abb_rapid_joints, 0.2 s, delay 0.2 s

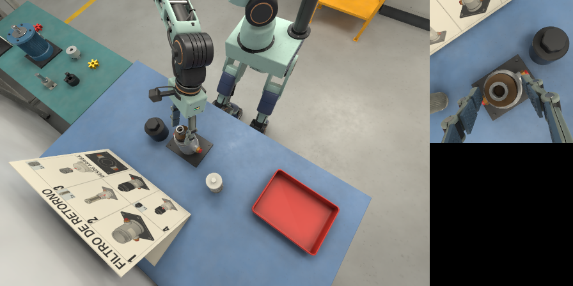R joints 61 54 94 116 -77 73 -98, 525 -15 142, 33 -14 -93, -39 -92 -1, 68. Torso joints 289. Camera 673 250 721, -26 -24 -93, -52 85 -8
MoveAbsJ [60.7,53.9,94.0,116.2,-76.8,73.5,-98.4], vmax, fine, tool0;
g_MoveTo 68.1;
Set_torso [289.0];

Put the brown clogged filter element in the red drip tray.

g_MoveTo 43.1;
